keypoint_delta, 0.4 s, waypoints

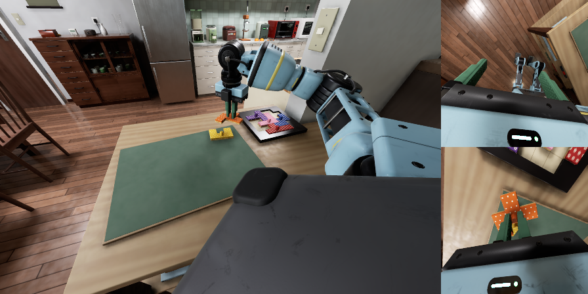R 44 298 530, 4 100 6, 82 0 -57, 14. L -313 106 -165, 0 100 0, 57 0 82, 110. Base. Head -55 42. Camera 393, 0 67 74, 100 0 0

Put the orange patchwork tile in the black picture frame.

R617500578523500493489500497 L500500500 B500500500
